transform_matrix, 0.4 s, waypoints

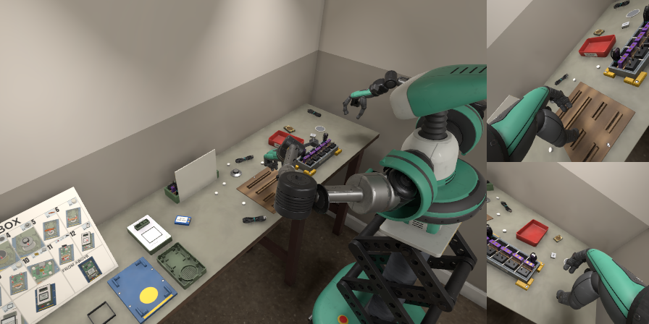R 462 -333 174, 2 16 -99, 100 4 3, 43, tips 15 18 124, 24 76 125, 6 76 125, -10 40 66, -21 39 60. L 488 164 111, 0 0 -100, -94 35 0, 43, tips 15 -18 125, 24 -76 126, 6 -76 126, -10 -40 66, -21 -39 59. Base. Camera -127 985 964, 55 -56 -62, -72 -70 0
right matrix: -0.048 0.999 0.022 0.462 0.986 0.044 0.161 -0.333 0.160 0.029 -0.987 0.174; gripper: 0.043; thumb: 0.015 0.018 0.124; index: 0.024 0.076 0.125; middle: 0.006 0.076 0.125; ring: -0.010 0.040 0.066; little: -0.021 0.039 0.060
left matrix: -0.349 -0.937 0.000 0.488 -0.937 0.349 -0.005 0.164 0.005 -0.001 -1.000 0.111; gripper: 0.043; thumb: 0.015 -0.018 0.125; index: 0.024 -0.076 0.126; middle: 0.006 -0.076 0.126; ring: -0.010 -0.040 0.066; little: -0.021 -0.039 0.059
base: 0.000 0.000 0.000

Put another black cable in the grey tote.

right matrix: -0.048 0.999 0.021 0.462 0.986 0.044 0.160 -0.333 0.159 0.028 -0.987 0.173; thumb: 0.014 0.018 0.124; little: -0.021 0.040 0.060
left matrix: -0.586 -0.810 -0.002 0.464 -0.810 0.586 0.003 0.324 -0.001 0.003 -1.000 0.078; index: 0.023 -0.075 0.126
